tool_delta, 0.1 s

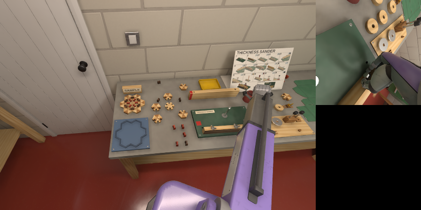R 547 782 451, -45 78 -43, 86 50 2, 7, tips 15 29 122, 15 66 123, 6 36 87, -8 31 77, -18 32 70. Base. Camera 831, 0 80 61, 100 0 0

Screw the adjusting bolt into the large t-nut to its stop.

R500500501499500500495t500503500i500497500m500499500r499501501l501500500 B500500500
